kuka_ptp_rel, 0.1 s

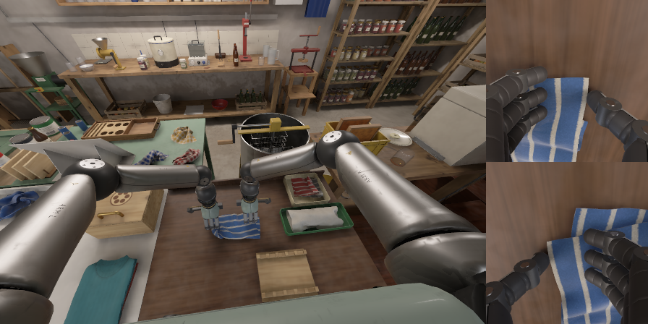R joints 82 12 -124 82 -55 -2 -19, 493 -78 19, -3 -1 -100, -100 -1 3, 35, tips 0 -27 145, 23 25 146, 0 25 147, -23 25 147. L joints 76 18 -115 84 -61 -8 -24, 484 96 19, -4 0 -100, 100 0 -4, 40, tips 0 30 145, 23 -28 147, 0 -28 147, -23 -28 147. Torso joints 851. Base. Camera 136 -9 778, 68 -8 -73, -11 -99 0

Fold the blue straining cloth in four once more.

R: PTP_REL {A1 -0.07, A2 -0.08, A3 -0.02, A4 -0.19, A5 0.03, A6 0.07, A7 -0.08}
R: GRIP(35.2)
L: PTP_REL {A1 -0.23, A2 0.25, A3 0.01, A4 -0.26, A5 0.56, A6 0.22, A7 -0.52}
L: GRIP(40.1)
